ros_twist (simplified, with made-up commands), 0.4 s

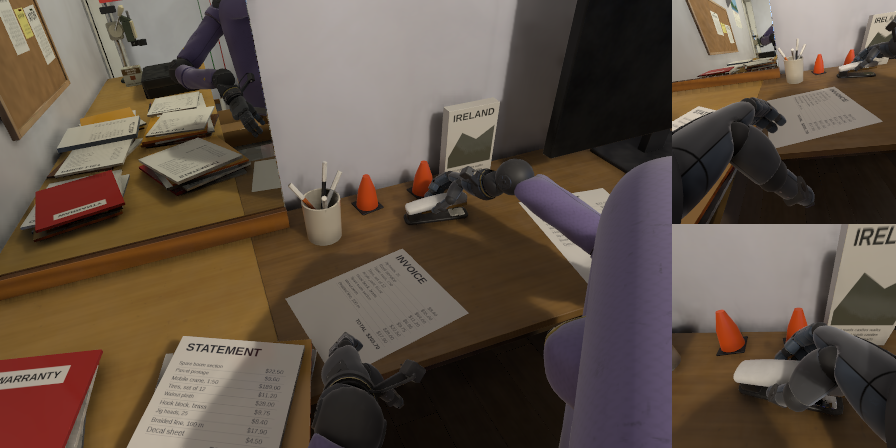R 506 -576 48, 59 31 -74, 48 -88 1, 29, tips 16 16 105, 26 60 107, 7 60 107. L 441 -82 89, -22 -49 -84, -89 46 -4, 83, tips 17 11 104, 26 -92 107, 7 -92 107. Camera 269 265 668, 41 -68 -61, -88 -46 -8

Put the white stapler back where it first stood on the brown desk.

right_twist: {linear: {x: -0.001, y: 0.001, z: -0.007}, angular: {x: 0.00, y: 0.00, z: 0.00}}
right_gripper: {position: 0.014}
right_thumb: {thumb_x: 0.002, thumb_y: -0.003, thumb_z: 0.000}
right_index: {index_x: 0.000, index_y: 0.000, index_z: 0.000}
right_middle: {middle_x: 0.000, middle_y: 0.000, middle_z: 0.000}
left_twist: {linear: {x: 0.000, y: 0.000, z: 0.000}, angular: {x: 0.00, y: 0.00, z: 0.00}}
left_gripper: {position: 0.083}
left_thumb: {thumb_x: 0.000, thumb_y: 0.000, thumb_z: 0.000}
left_index: {index_x: 0.000, index_y: 0.000, index_z: 0.000}
left_middle: {middle_x: 0.000, middle_y: 0.000, middle_z: 0.000}
